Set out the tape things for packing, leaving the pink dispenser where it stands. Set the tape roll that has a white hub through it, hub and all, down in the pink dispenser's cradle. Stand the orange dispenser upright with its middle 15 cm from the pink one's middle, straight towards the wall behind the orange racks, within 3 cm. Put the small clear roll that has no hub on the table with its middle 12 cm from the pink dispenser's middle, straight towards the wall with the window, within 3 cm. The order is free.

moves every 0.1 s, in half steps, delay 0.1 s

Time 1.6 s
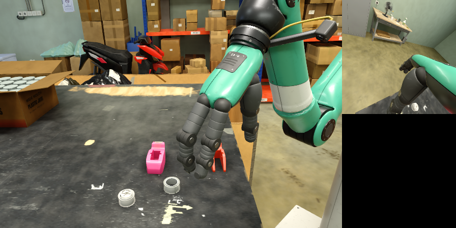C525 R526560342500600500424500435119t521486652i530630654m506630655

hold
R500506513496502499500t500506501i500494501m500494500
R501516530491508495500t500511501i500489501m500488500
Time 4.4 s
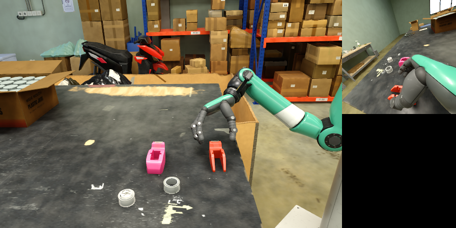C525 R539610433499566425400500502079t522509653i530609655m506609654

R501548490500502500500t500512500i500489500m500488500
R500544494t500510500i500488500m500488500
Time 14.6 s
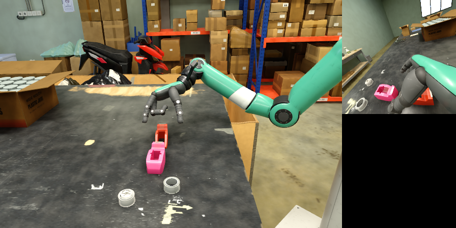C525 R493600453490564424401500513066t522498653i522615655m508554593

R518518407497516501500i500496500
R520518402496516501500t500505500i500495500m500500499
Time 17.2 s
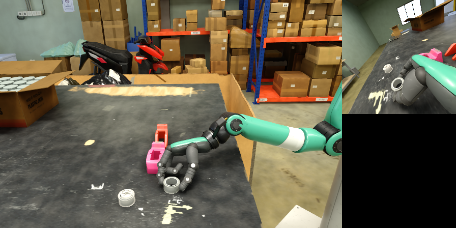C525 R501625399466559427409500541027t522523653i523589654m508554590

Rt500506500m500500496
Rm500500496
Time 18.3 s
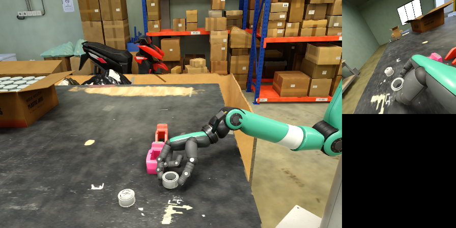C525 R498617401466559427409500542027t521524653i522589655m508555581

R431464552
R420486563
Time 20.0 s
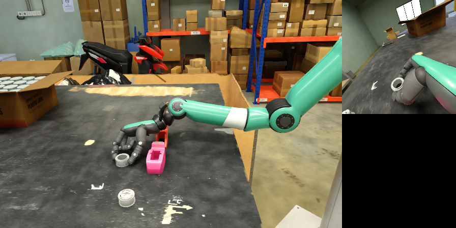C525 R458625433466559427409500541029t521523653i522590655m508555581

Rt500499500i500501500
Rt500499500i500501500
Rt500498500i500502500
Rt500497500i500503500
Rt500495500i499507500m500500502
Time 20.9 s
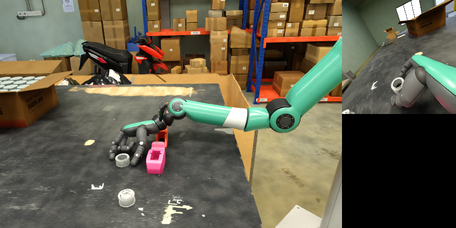C525 R458625433466559427409500541052t521508653i521607655m508554589

Rm500500504
hold
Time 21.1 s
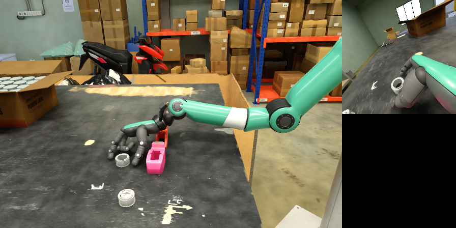C525 R458625433466559427409500541054t521507653i521608655m508554592

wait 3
R500496500
R500480500
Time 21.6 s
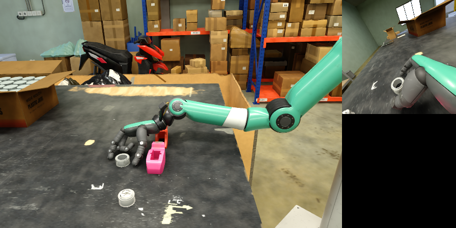C525 R458625433466559427409500541054t521507653i521608655m508554592

R501462496501498498500
R503444482503492499500
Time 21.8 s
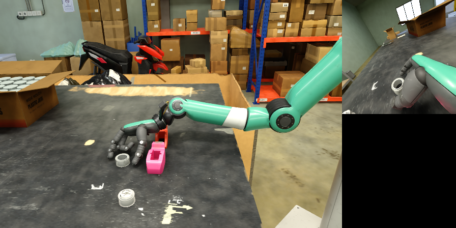C525 R458622433467559427409500541054t521507653i521609655m508554592

R506436466503484499500
R510452447504476499500
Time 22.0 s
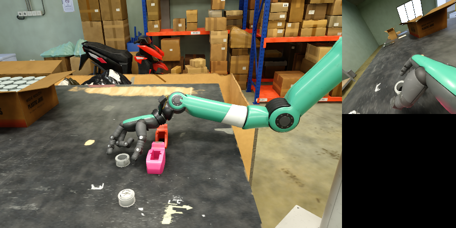C525 R459615430470560426407500538054t521507653i521609655m508554592

R512476428507470498500
R514492421507466498500
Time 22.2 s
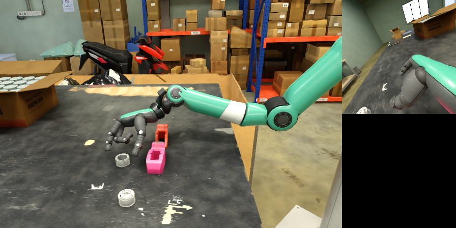C525 R460611424477562425404499529054t521507653i521609655m508554592

R514492423505466497500
R514498421505466497500
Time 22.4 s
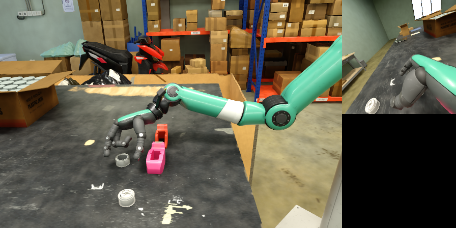C525 R462610415488564424401500516054t521507653i521609655m508554592

R514502421506468500500
R515508425506474502500
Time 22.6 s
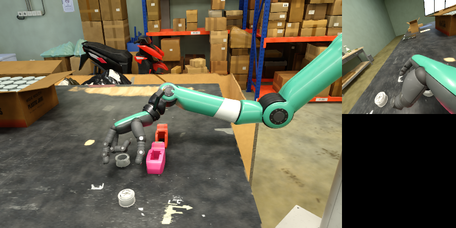C525 R464611406498566425400500503054t521507653i521609655m508554593

R513512437504480501500
R510512453503486499500
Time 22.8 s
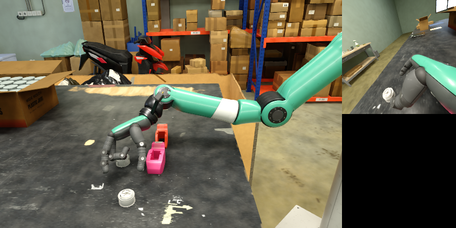C525 R466612398504568426400500494054t521507653i521609655m508554593

R506510466501492498500
R503506482
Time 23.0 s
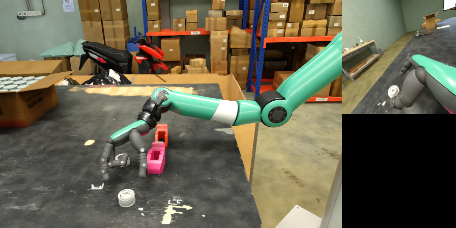C525 R467613393508568427401500489054t521507653i521609655m508554593

hold
hold
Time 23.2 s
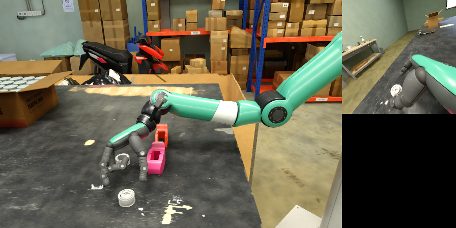C525 R467614392508568427401500489054t521507653i521609655m508554593

hold
R502514492t500503500
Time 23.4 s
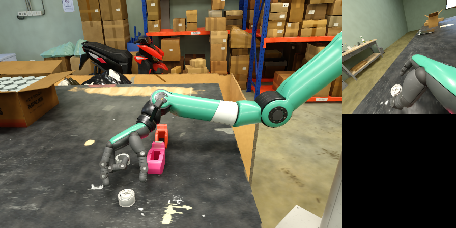C525 R467614392508568427401500489054t521507653i521609655m508554593

R502530486t500508500i500494500
R502538486t500512500i500491500
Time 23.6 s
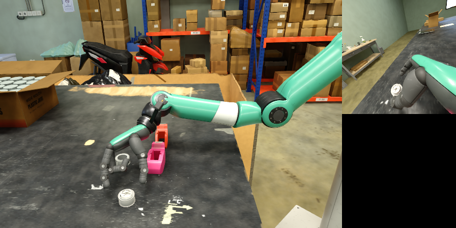C525 R468617390509568427401500489050t521510653i521607655m508554593

R503538490t500511500i500491500
R502534494t500510500i500490500
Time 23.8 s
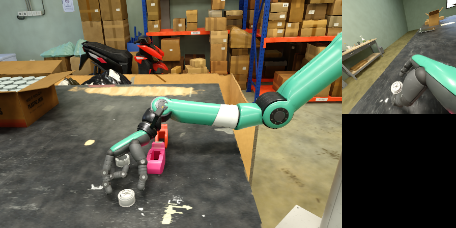C525 R468621389509568427401500489039t521518653i521600655m508554593

R501526498t500509500i501489500
R500512500t500509500i501487500
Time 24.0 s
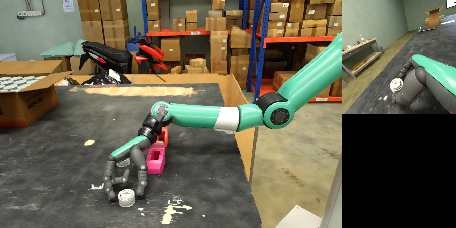C525 R468624389509568427401500489030t521523653i521594655m508554592

Rt500508500i501493500
Rt500498500i500498500
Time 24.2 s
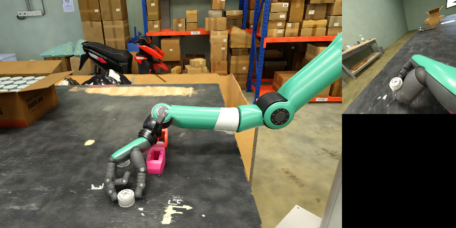C525 R468625389508568427401500489025t521526654i522589655m509554592

Rt500501499i501495499
Rt500504498i501492498m500500496
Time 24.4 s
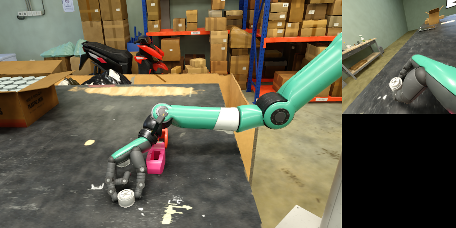C525 R468625389508568427401500489026t522525653i522589655m509554592

Rt500503499i500495499
Rt500504499m500500496
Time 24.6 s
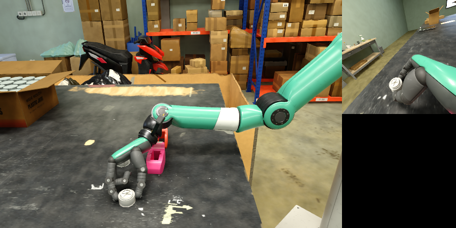C525 R468625389508568427401500489025t521525653i522587655m509554589

Rt500505500m500500496
Rt501506499i501495499m500500496
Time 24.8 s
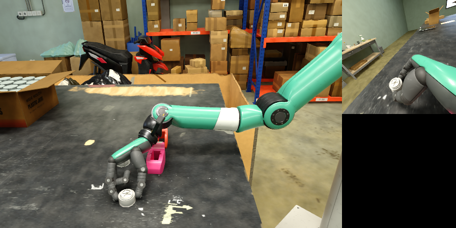C525 R468625389508568427401500489025t521525653i522587655m509554587

Ri501494499m500500496
Rt501506499m500500496
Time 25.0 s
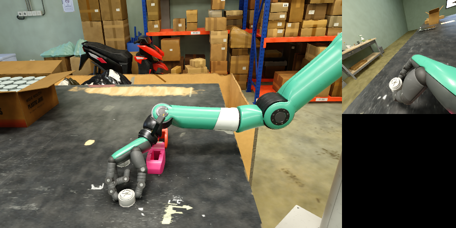C525 R468625389508568427401500489025t522526653i522587655m509555585

Rt500507499i501493499m500500496
Rm500500496
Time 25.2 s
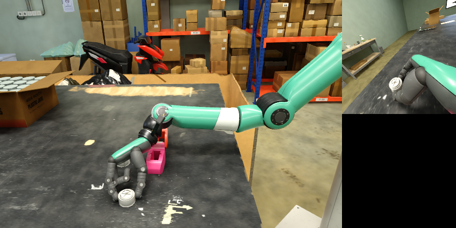C525 R468625389508568427401500489024t522526653i522587655m509555582

hold
R500498500502500501500m500501498
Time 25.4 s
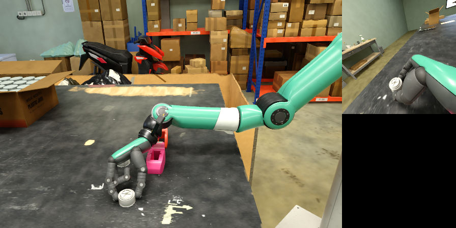C525 R468625389508568427401500489024t521526653i522587655m509555580

R501494498512500502500
R499490496524500503500
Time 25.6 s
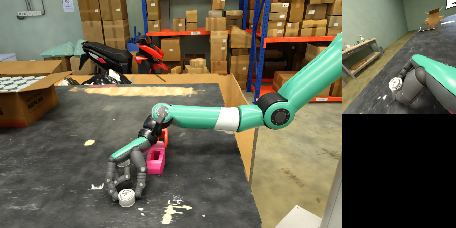C525 R468624389508571430401500489025t521526653i523587655m509555579

R500486494534500504500
R500484494541500504500
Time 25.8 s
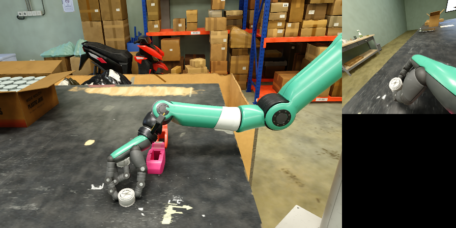C525 R468624389507579439401500489025t521526653i523587655m509556579

R500484492544500505500
R500484492544498505500
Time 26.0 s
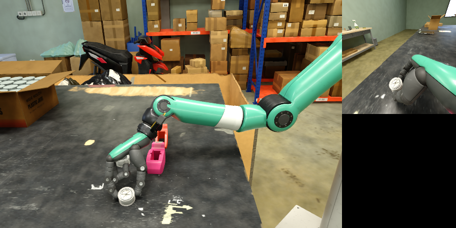C525 R468622389505588453401500489025t521526653i523587655m509556579

R500486492544498505500
R500488492544500505500
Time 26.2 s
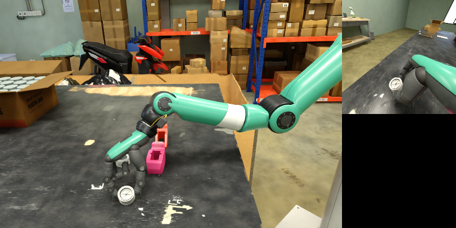C525 R468621389504595468401500489025t521526653i523587655m509556579

R502490488544500505500
R502490488544500505500
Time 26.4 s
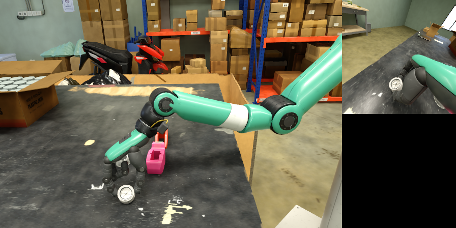C525 R468620388502599484401500489025t521526653i523587655m509556579

R502492488544500505500
R502496488544500505500
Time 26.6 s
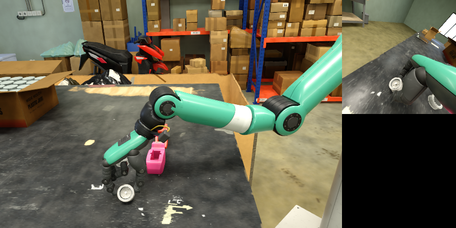C525 R468619388500600501401500489025t521526653i523587655m509556579

R502498488544500505500
R504496489544498505500
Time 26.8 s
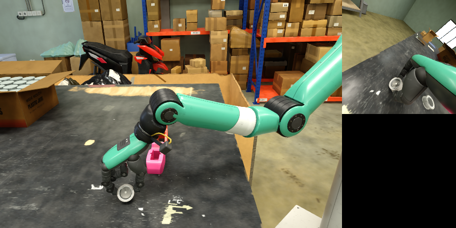C525 R468619387498599517401500489025t521526653i523587655m509556579

R506480494541496504500
R509458499537492503500
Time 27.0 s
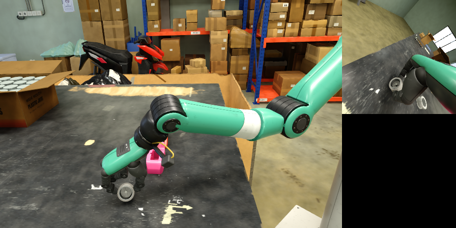C525 R468617387496595532401500488025t521526653i523587655m509556579

R515438505532484504500
R522426511529478503500
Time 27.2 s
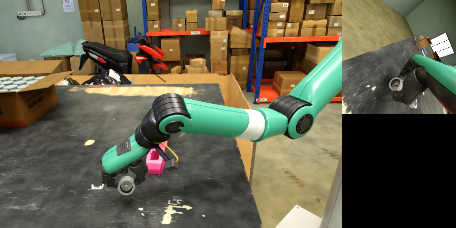C525 R470610388492590543402500482025t521526653i523587655m509556579

R531434520523472501500
R536454526519464500500
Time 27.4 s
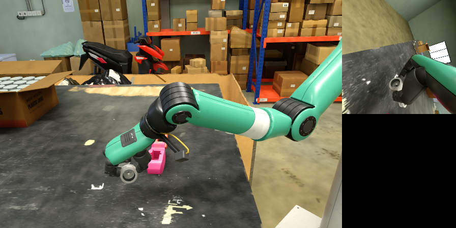C525 R473602391487586550404501472025t521526653i523587655m509556579

R539474531517460499500
R540486533513460498500
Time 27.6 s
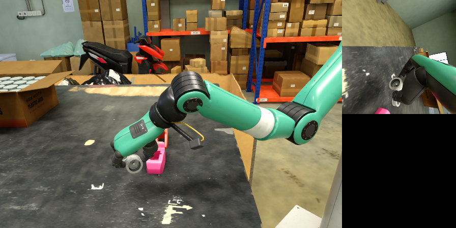C525 R477598394478582552410503458025t521526653i523587655m509556579

R543496536511458499500
R543500536509458499500t502507500
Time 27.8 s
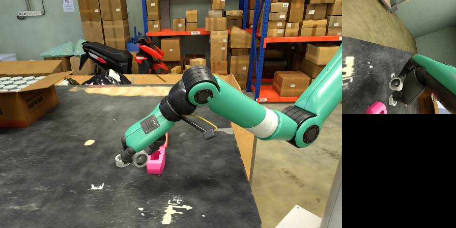C525 R481597398470580552417505444025t521526653i523587655m509556579

R541502536509458499500
R541502536509458499500
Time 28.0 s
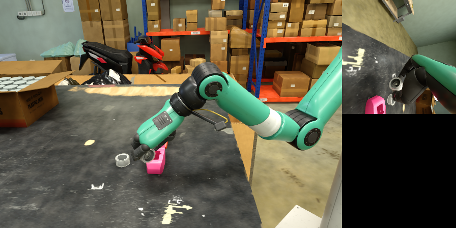C525 R485597401461578549428507431025t522526653i523587655m509556579

R543502538508458500500
R543504538508458500500
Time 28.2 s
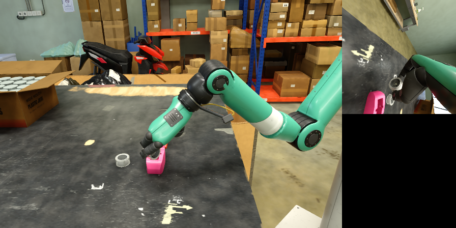C525 R490597405453576545440509421025t523526654i523587655m509556579

R542510540508458500500
R541518542508458500500
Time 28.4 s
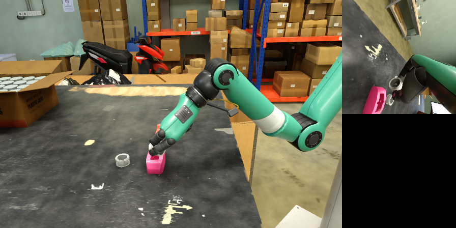C525 R494598409446574539453512412025t523526654i523587655m509556579

R542534547506458502500t499507499
R541548550504460501500
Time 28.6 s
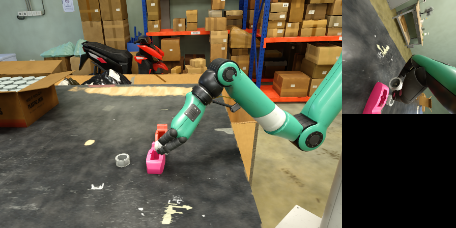C525 R499601414439573532468514406025t523526654i523587655m509556579

R536556547504468499500
R528558538503476499500
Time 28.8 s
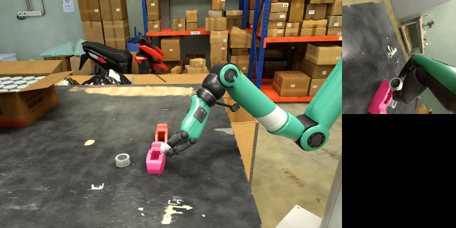C525 R503607419435572525480515403025t522526654i523587655m509556579

R518550529501484498500
R512534521501490498500t500505499i500495499m500500501
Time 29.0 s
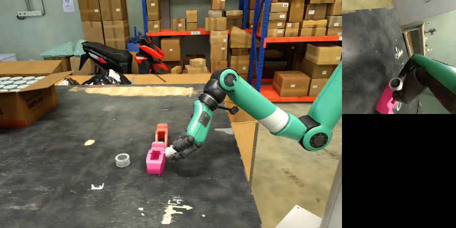C525 R505613422434572521486516402025t522526654i523587655m509556579

R505518510t500503499i500497499m500500503
Rm500499504
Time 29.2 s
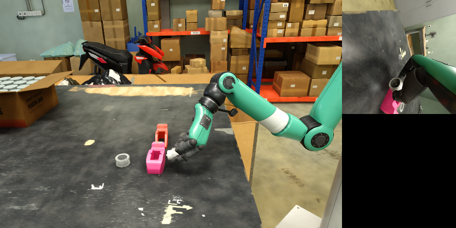C525 R506615423433572519488516402025t522526653i522587655m509555580

R500500500501500498500m500499504
hold
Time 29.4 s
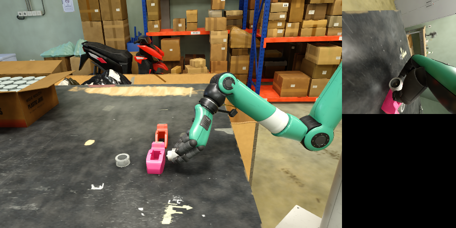C525 R506615423434572520489516402025t522525653i522587654m509555583

Rt501505500i501495500
R499500502t501506499i501494499
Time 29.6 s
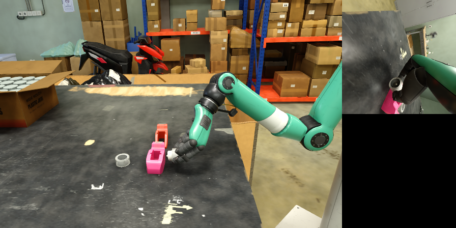C525 R506615423434573520489516402025t522526653i522587655m509554584

R491504501501500503500t501507499i501493499m500501498
R482508503t500506499i500494499m500501497
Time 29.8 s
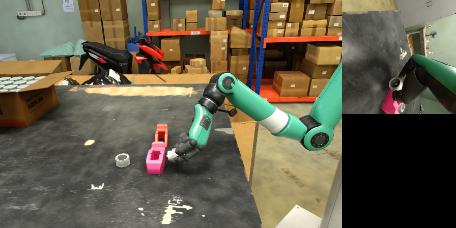C525 R505615423434572520489517402024t522526653i523587655m509555583

R480508502t500505499i500495499m500500498
R480504502499502502500t500506499
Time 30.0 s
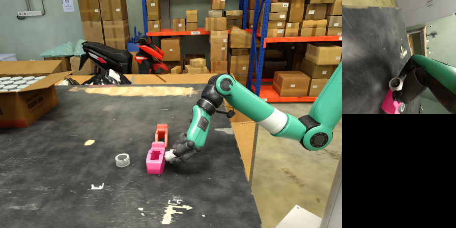C525 R502616424433572520489517402025t522526653i522587655m509555581

R485500502i501494499
R489500501500500500500t500507499i501493499m500500499
